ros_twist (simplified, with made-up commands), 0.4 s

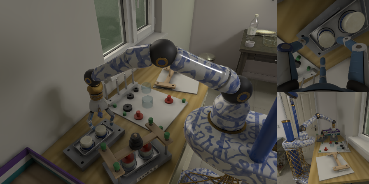R 602 215 107, -2 5 -100, 97 25 -1, 83, tips 0 -50 147, 43 25 147, -42 24 147. Base. Camera 103 690 744, 41 -71 -58, -88 -47 -5

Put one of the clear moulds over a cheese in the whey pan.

twist: {linear: {x: -0.063, y: -0.213, z: 0.021}, angular: {x: -0.03, y: -0.01, z: -0.02}}
gripper: {position: 0.084}
thumb: {thumb_x: 0.000, thumb_y: 0.000, thumb_z: 0.000}
index: {index_x: 0.000, index_y: 0.000, index_z: 0.000}
middle: {middle_x: 0.000, middle_y: 0.000, middle_z: 0.000}
cmd_vel: {linear: {x: 0.000, y: 0.000}, angular: {z: 0.000}}
